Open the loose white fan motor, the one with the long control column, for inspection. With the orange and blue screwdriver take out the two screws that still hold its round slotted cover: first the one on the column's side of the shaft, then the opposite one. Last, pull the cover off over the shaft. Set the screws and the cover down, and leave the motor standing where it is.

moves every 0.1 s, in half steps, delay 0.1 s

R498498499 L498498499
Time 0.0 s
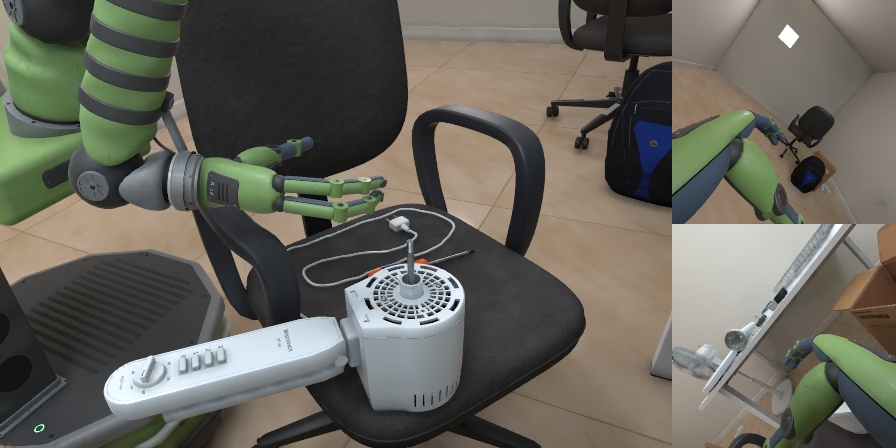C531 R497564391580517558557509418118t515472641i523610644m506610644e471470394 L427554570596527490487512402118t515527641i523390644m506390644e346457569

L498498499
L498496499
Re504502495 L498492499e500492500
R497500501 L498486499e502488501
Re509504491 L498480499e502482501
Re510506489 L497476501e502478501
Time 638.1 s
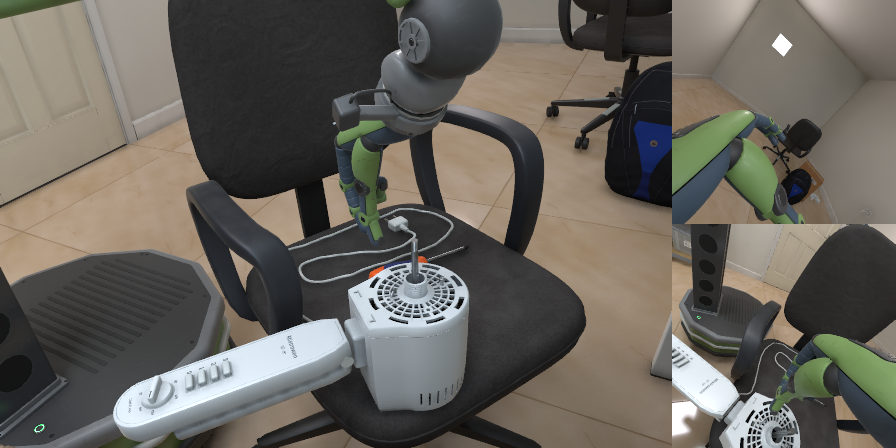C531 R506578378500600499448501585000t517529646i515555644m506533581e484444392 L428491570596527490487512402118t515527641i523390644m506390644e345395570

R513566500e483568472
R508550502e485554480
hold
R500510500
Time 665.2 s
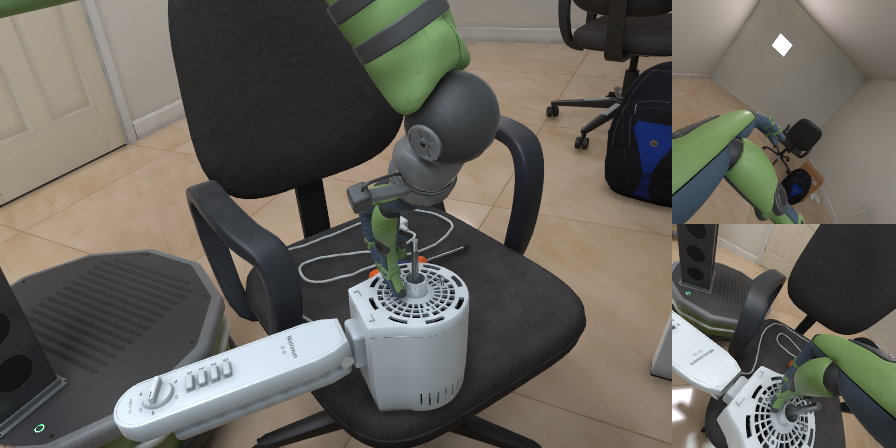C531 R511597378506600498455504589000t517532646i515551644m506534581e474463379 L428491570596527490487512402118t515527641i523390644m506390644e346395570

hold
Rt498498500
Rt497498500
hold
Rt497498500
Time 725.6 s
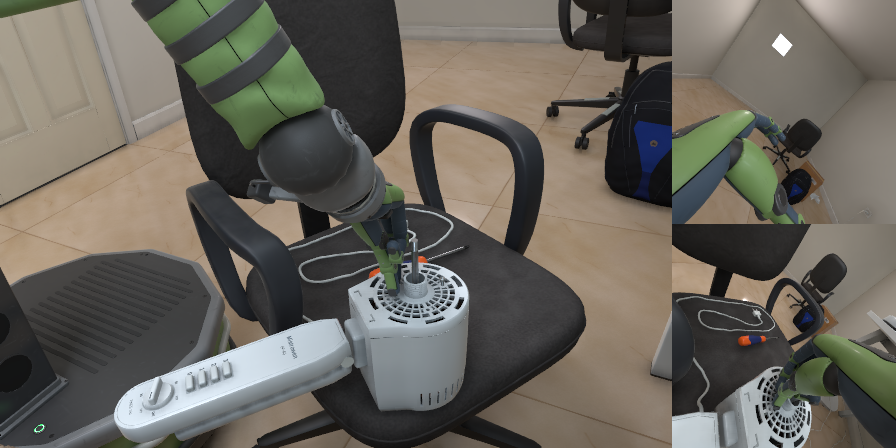C531 R511597378517599498544495590000t515536646i521559644m499533581e447460359 L427491569596527490487512402118t515527641i523390644m506390644e346395570

Rm500501498
Rm500500497
Ri499500500m500500497
hold
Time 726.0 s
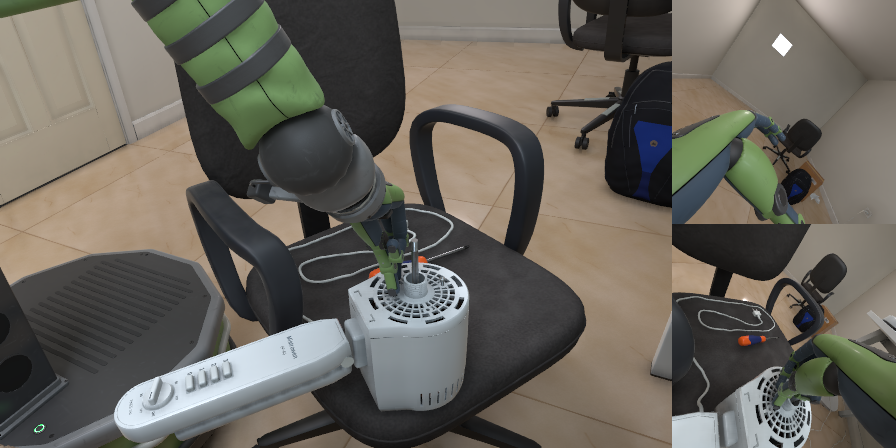C531 R511597378517599498544495590000t515537646i521560644m500534579e447460359 L427491569596527490487512402118t515527641i523390644m506390644e346395570

Rm501500498
hold
Ri499500500
Ri499499500
Ri498499500m500499499
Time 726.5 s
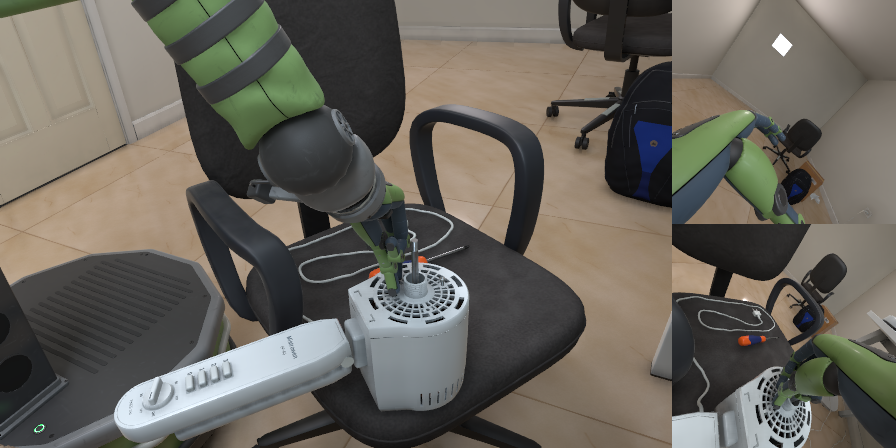C531 R511597378517599498544495590000t515537646i520560644m501534577e447460359 L427491570596527490487512402118t515527641i523390644m506390644e346395570

hold
hold
Ri499499500
hold
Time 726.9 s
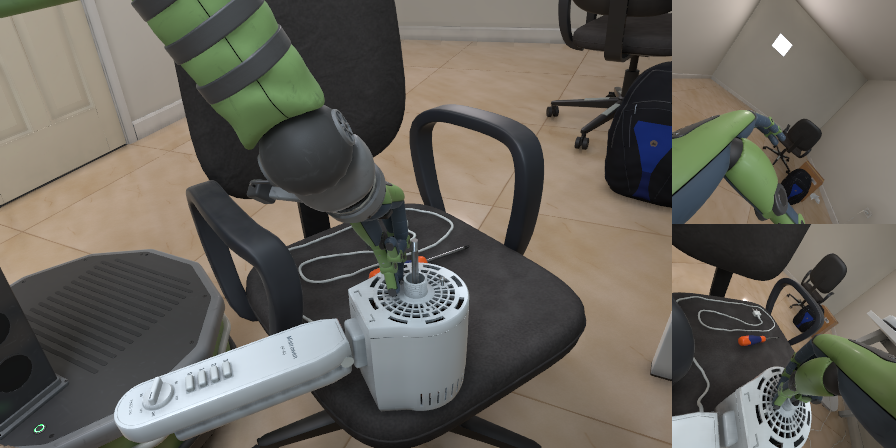C531 R511597378517599498544495590000t515537646i518560644m501533576e447460359 L427491570596527490487512402118t515527641i523390644m506390644e346395570

hold
Rm501499500
Ri499499500
hold
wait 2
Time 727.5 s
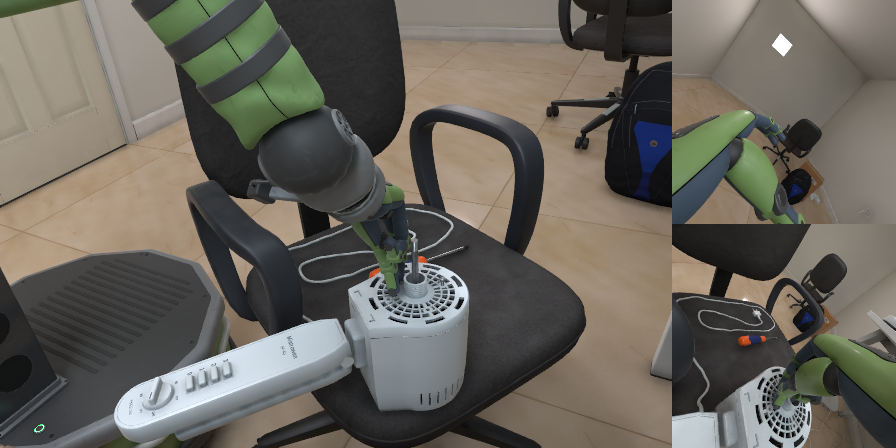C531 R511597378517599498544495590000t515537646i517560644m502532576e447460359 L427491570596527490487512402118t515527641i523390644m506390644e346395570

Ri499499500
hold
Ri499499499
hold
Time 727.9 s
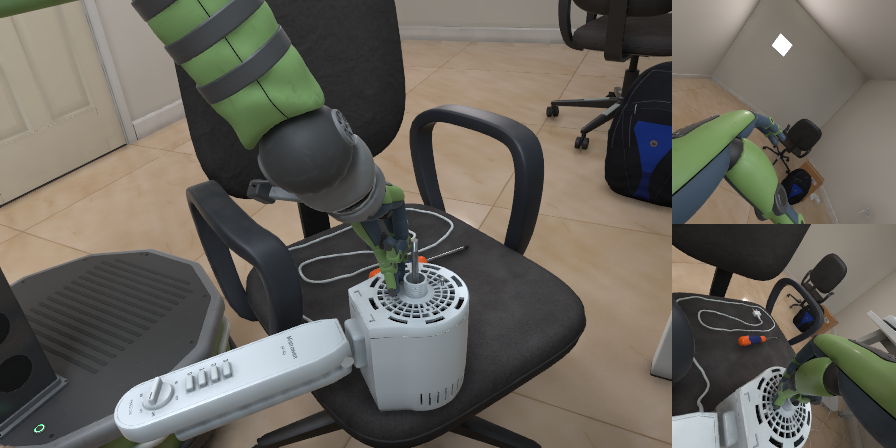C531 R511597378517599498544495590000t515537646i516560644m502532576e447460359 L427491569596527490487512402118t515527641i523390644m506390644e346395570

hold
Rm501500500
hold
hold
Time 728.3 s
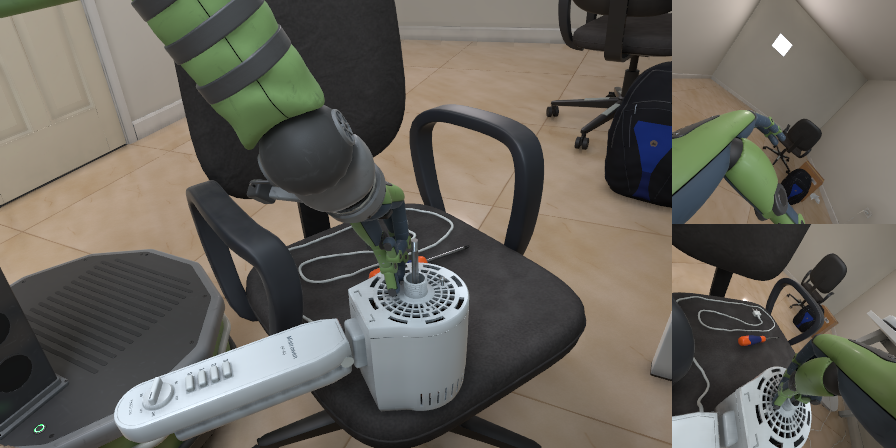C531 R511597378517599498544495590000t515537646i516559643m502532576e447460359 L427491569596527490487512402118t515527641i523390644m506390644e346395570

hold
hold
hold
hold
Rm500499500
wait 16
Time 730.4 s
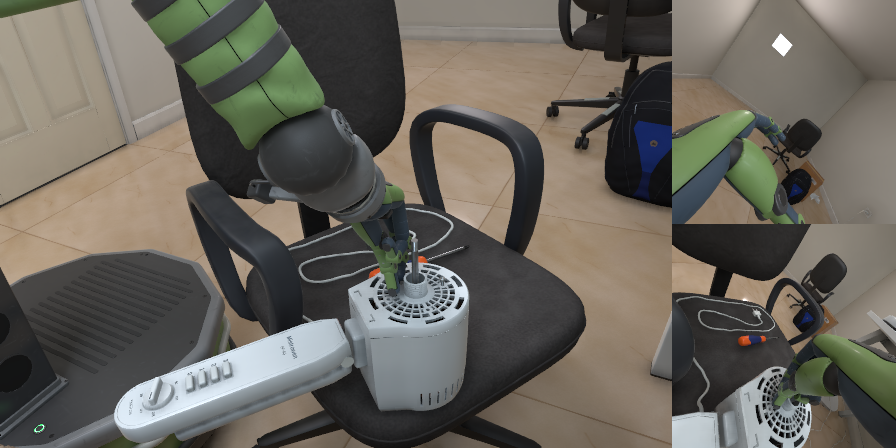C531 R511597378517599498544495590000t515537646i516559643m503531576e447460359 L427491569596527490487512402118t515527641i523390644m506390644e346395570

hold
hold
hold
hold
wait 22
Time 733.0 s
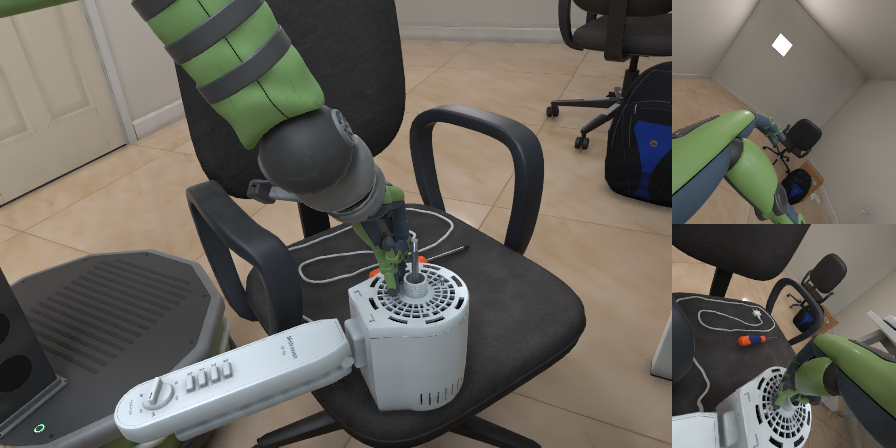C531 R511597378517599498544495590000t515537646i516559643m503531576e447460359 L427491569596527490487512402118t515527641i523390644m506390644e346395570

hold
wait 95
R500496500m499499500
R500492500t500496500i500501500
R500488500t500488501i500503501m499499502
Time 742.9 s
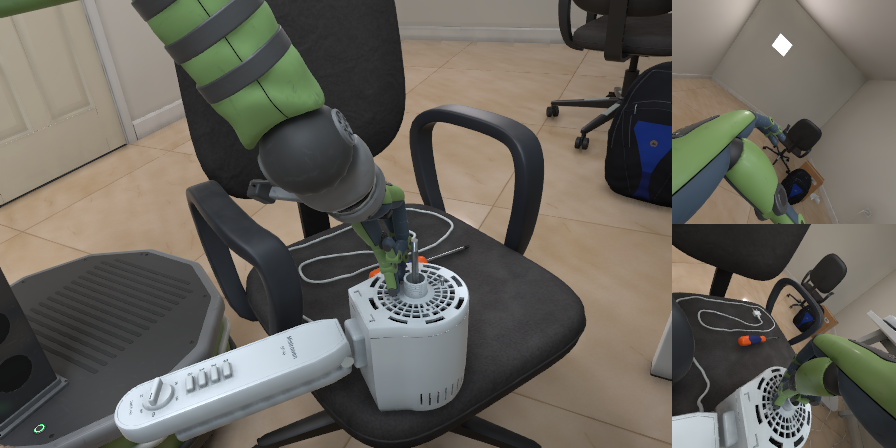C531 R511597378517599498544495590000t515537646i516559643m502530576e447460359 L427491569596527490487512402118t515527641i523390644m506390644e346395570

R497484501t499484501i499504501m500499503
R495478502m500499503
R492474503e499472497
R491472505t500497500e504470502
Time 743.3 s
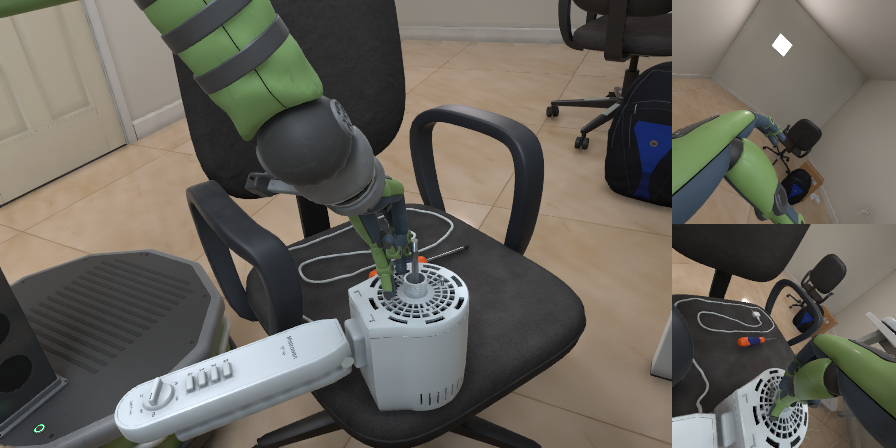C531 R510594378517599497544495590009t515522647i515563644m502529579e447458359 L427491569596527490487512402118t515527641i523390644m506390644e346395570

R488474505m500500501e507470504
Rm500500502e507480504
R492490503m500500501
Rm500500501
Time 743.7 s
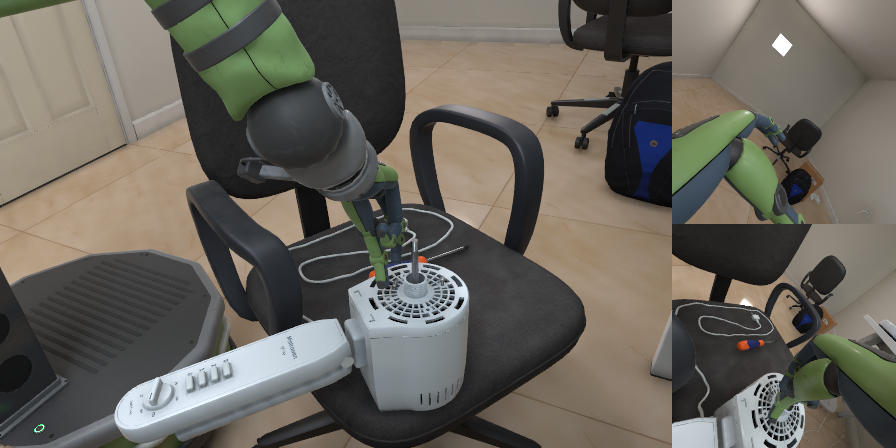C531 R509591379517599497544495590010t515520647i515564644m502528580e447454359 L427491569596527490487512402118t515527641i523390644m506390644e346395570

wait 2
Rm501501502
Rt500495500i501507501m501501505
Rt500480501i501523503m501507527
Rt500466498i504534502m502537553
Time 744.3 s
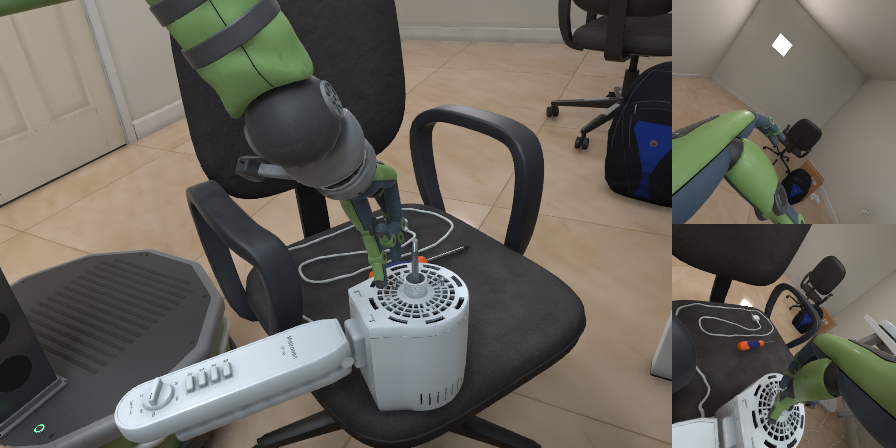C531 R509591379517599498544495590016t515518647i515568645m503529584e447453359 L427491570596527490487512402118t515527641i523390644m506390644e346395570

Rt501464495i504535499m502559553
Rt500469493i506524497m504569534
Ri503513498m499538511
Ri504505498m500524501
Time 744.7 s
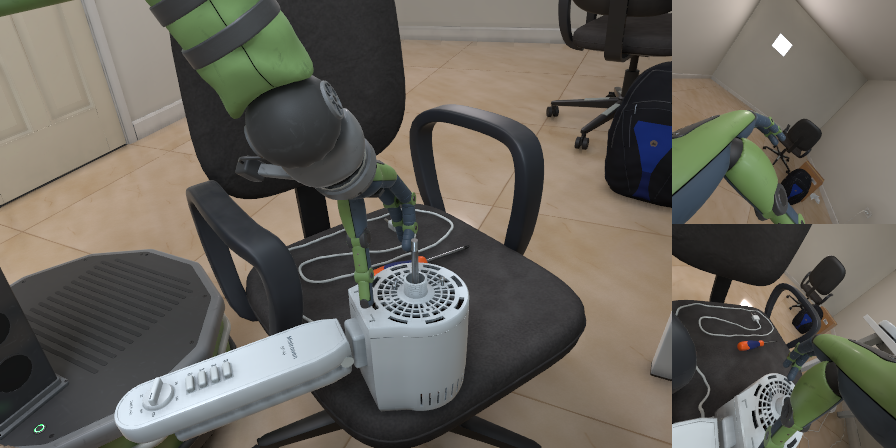C531 R509591379517599498544495590099t516481644i520606645m506584642e447453359 L427491569596527490487512402118t515527641i523390644m506390644e346395570

Ri502501499m499511500
hold
Rm500503500
Rt500508502i500496500m501495500
R499498502500498500500t500513503i500490500m501489500
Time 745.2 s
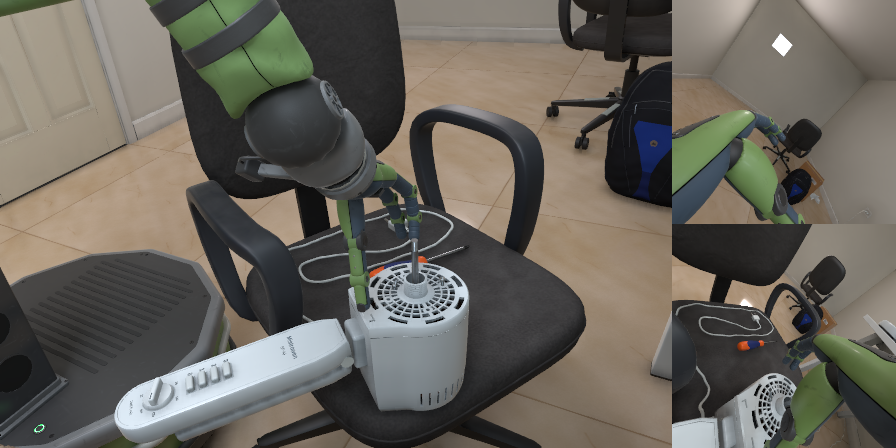C531 R509591379517599498544495590118t515472641i524612644m505608644e447453359 L427491570596527490487512402118t515527641i523390644m506390644e346395570

R501498503499496502500t500513504i500488500m500487500
R503498504498494504500t500512500i500488500m500487500
R505498504498492504500t500509500i500488500m500488500
R504500506500492504500t500506499i500488500m500488500
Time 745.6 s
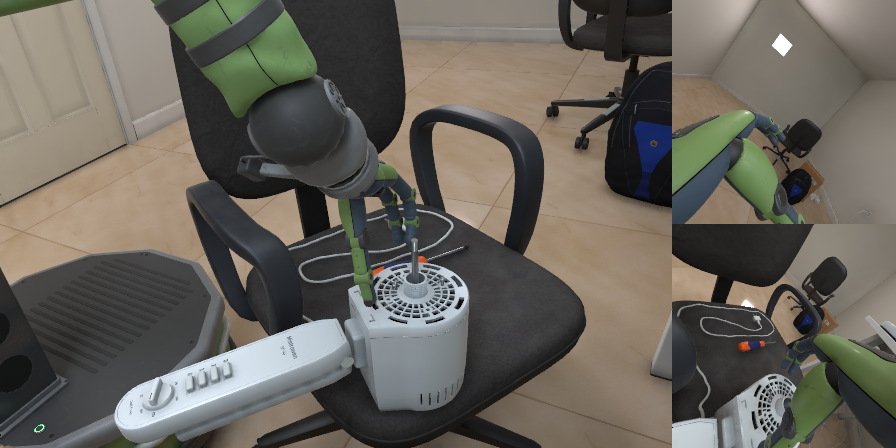C531 R509591379516599498542495591095t515487645i524599644m506595644e449453360 L427491569596527490487512402118t515527641i523390644m506390644e346395570

R504500506500490504500t500506501i500488500m500488500
R504500506499490506500i500488500m500488500
R504500506499488506500t500506499i500488500m500488500
R504500506499488506500t500506499i500488500m500488500
